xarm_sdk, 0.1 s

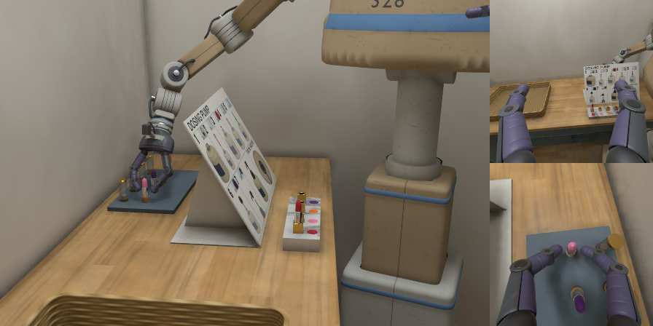R 240 -599 909, 61 10 -79, 15 -99 0, 27, tips 0 -22 146, 0 21 147. L 310 130 1329, 29 -95 -15, -96 -29 -3, 126, tips 0 75 146, 0 -74 147. Base. Camera 1201 169 1354, -85 -43 -30, -45 89 -1
right.set_servo_cartesian([240.0, -599.2, 909.3, -179.8, -38.0, 8.8])
right.set_gripper_position(179)
right.move_thumb(0.0, -21.7, 145.9)
right.move_index(0.0, 21.5, 146.7)
left.set_servo_cartesian([310.5, 129.7, 1329.3, -167.2, -81.2, -86.0])
left.set_gripper_position(850)
left.move_thumb(0.0, 74.6, 146.0)
left.move_index(0.0, -74.1, 146.5)
base.move(0.0, 0.0, 0.0)

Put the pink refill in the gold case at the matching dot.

right.set_servo_cartesian([241.1, -599.6, 909.3, -179.9, -38.0, 8.8])
right.set_gripper_position(172)
right.move_thumb(0.0, -19.2, 145.9)
right.move_index(0.0, 19.1, 146.7)
left.set_servo_cartesian([310.6, 129.7, 1329.2, -166.9, -81.3, -86.3])
base.move(0.1, 0.0, 0.0)
